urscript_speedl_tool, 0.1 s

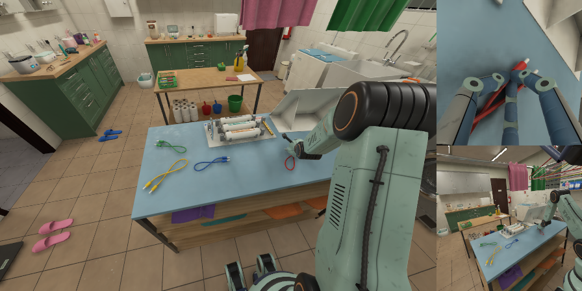R 418 593 564, 24 67 71, 93 -37 3, 4, tips 0 -8 147, 8 5 147, -8 9 148. Base. Head -12 46. Camera 609, 0 72 70, 100 0 0

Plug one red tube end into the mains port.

speedl(in_tool([0.000, 0.000, 0.000, 0.00, 0.00, 0.00]), a=5)
rq_move(255)
set_thumb([0.000, 0.019, -0.005])
set_index([-0.023, -0.007, 0.002])
set_middle([0.015, -0.012, 0.005])
set_base([0.000, 0.000, 0.00])
set_head([0.00, 0.00])
